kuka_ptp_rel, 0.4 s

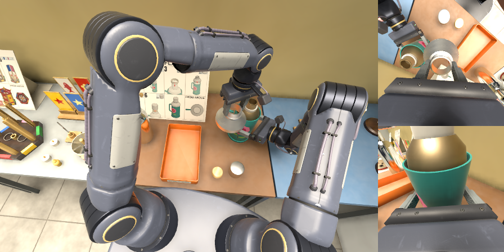R joints 2 68 -31 96 103 79 16, 539 -126 105, 45 85 -27, 88 -47 0, 103. L joints -37 42 0 82 -18 68 81, 448 -50 293, 0 0 -100, -57 82 0, 53. Torso joints 579. Base. Head 13 58. Camera 40 14 798, 52 12 -85, 22 -97 0

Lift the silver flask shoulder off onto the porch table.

R: PTP_REL {A1 0.02, A2 0.02, A3 0.01, A4 0.01, A5 0.01, A6 0.01, A7 -0.05}
R: GRIP(93.5)
L: PTP_REL {A1 9.13, A2 7.93, A3 7.58, A4 9.56, A5 -12.10, A6 -14.84, A7 -33.01}
L: GRIP(42.7)
